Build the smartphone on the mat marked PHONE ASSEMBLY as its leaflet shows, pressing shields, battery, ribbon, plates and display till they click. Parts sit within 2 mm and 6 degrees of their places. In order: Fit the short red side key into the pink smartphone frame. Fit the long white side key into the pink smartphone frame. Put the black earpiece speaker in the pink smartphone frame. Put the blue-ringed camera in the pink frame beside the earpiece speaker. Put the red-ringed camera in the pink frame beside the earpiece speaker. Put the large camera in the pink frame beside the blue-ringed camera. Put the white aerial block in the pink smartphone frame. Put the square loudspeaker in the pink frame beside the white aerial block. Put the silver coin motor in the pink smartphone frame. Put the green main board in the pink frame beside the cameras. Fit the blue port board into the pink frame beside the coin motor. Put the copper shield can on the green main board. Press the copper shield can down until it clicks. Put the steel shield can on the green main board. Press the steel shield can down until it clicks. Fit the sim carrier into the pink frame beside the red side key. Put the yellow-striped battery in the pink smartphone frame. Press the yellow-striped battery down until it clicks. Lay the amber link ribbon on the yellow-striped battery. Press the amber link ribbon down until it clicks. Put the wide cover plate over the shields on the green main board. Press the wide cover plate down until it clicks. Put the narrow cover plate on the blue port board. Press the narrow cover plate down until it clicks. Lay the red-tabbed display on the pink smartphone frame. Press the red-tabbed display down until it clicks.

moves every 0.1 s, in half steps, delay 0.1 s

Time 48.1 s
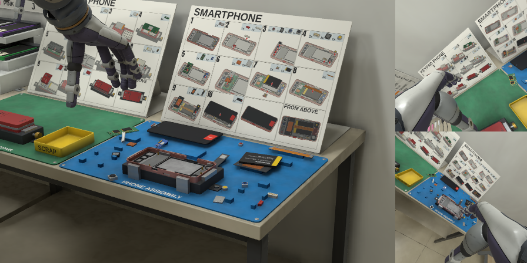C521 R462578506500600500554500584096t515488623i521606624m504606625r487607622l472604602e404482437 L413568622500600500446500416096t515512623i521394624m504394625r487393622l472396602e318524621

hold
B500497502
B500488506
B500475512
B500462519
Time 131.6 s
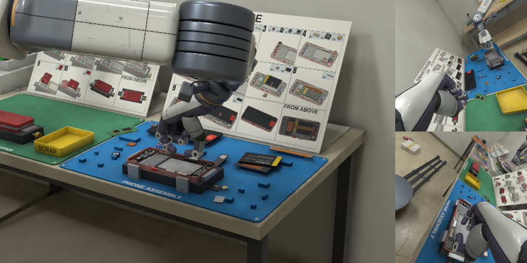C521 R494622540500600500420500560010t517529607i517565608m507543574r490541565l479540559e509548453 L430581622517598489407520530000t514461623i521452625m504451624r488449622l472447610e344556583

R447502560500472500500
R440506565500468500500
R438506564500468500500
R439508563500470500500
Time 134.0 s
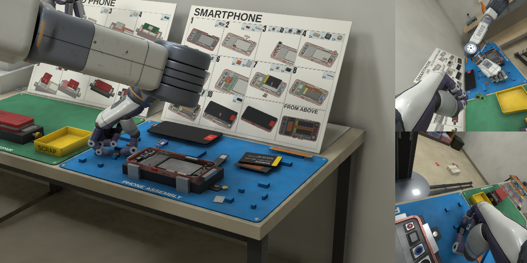C521 R459639576500600501400500501010t517529607i517565608m507543574r490540566l478539560e495571502 L430581622517598489407520530000t514461623i522452625m504451624r488449622l472447610e344556583

Rt500505500i501495500
hold
Ri501495500
Ri500495500
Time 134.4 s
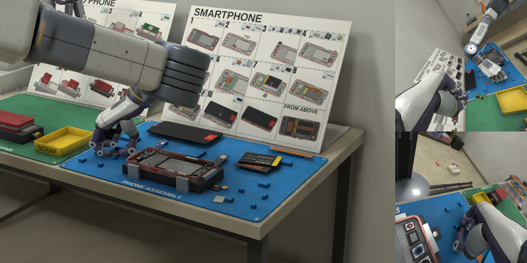C521 R459639576500600501400500501004t517533607i518561609m507543574r490540566l478539560e495571502 L430581622517598489407520530000t514461623i522452625m504451624r488449622l472447610e344556583

Rt500498499i500498499
Rt501501498i501496497m500500498r500501498l501501498
Rm500500497r500500497
Rt500505498i500497499m500500497r500500497l501501497
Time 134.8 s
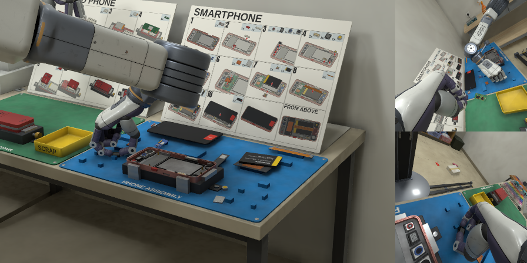C521 R459639576500600501400500501005t518532606i519560608m507543572r490540564l479540558e495571502 L430581622517598489407520530000t514461623i522452625m504451624r488449622l472447610e344556583

Ri500496499m500500497r500500497
Rt500503498m500500497r500500497l500500498
Rm500500497r500500497l500500498
R500500500
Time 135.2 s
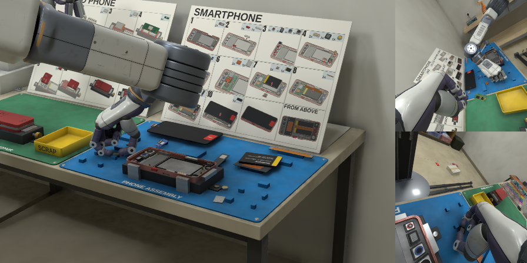C521 R459638576500600501400500501004t518532606i518560608m507543568r490540561l479540555e495571502 L430581622517598489407520530000t514461623i522452625m504451624r488449622l472447610e344556583

R500494500m500500497r500501498l500501498
R501484498 Li500498500
R506470494500508500500e516480488
R513460489500518500500m500501499r500501498l500500499
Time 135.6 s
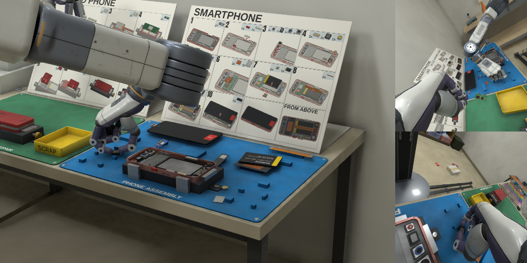C521 R459635576500600500400500503004t518533606i518560609m507543565r490541559l478541553e497569501 L430581622517598489407520530000t514461623i522452625m504451624r488449622l472447610e344556583

R523460478499532502500
R530468470499544502500
R537478465500550500500
R537484465500552500500
